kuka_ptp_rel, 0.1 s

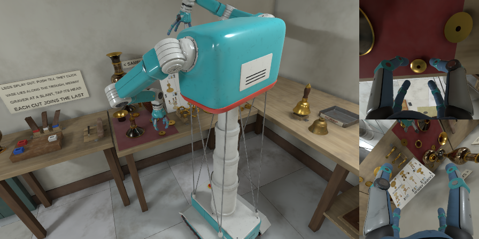R joints 89 39 -46 104 85 -104 95, 444 -73 545, 31 16 -94, 93 -26 26, 126, tips 0 -73 123, 72 0 123, 0 72 123, -72 0 123. L joints 46 39 -80 95 -125 69 5, 369 188 60, 0 0 -100, 43 -90 0, 59, tips 0 37 123, 36 0 123, 0 -36 123, -36 0 123. Torso joints 595. Base. Camera -555 665 735, 70 -47 -53, -60 -80 -9

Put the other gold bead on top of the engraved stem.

L: PTP_REL {A1 -0.20, A2 0.24, A3 -0.09, A4 0.51, A5 -0.28, A6 0.03, A7 0.31}
